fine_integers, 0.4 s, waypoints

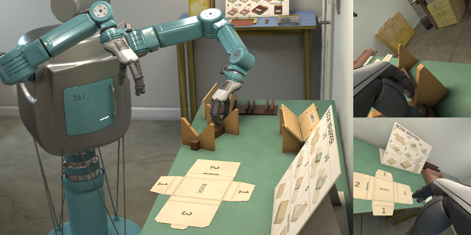R 585 -59 277, 0 0 -100, 100 0 0, 96, tips 15 -12 123, 21 106 124, 4 106 125. L 502 330 47, 0 -5 -100, -27 96 -5, 28, tips 15 -25 124, 21 -68 125, 5 -68 125. Base. Camera 2028 -837 777, -79 51 -35, 56 83 -6
58489,-5894,27656,22212,22214,1,9600,1503,-1199,12308,2121,10561,12426,404,10631,12534,50151,32958,4656,4343,-31079,796,2818,1524,-2501,12419,2051,-6810,12521,456,-6828,12504,0,0,0

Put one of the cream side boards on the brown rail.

58495,-5896,27637,22214,22214,0,9600,1500,-1198,12309,2123,10560,12426,403,10630,12534,50177,32919,9300,4343,-31078,796,2696,1534,-2610,12421,2106,-6690,12523,458,-6735,12502,0,1,-2
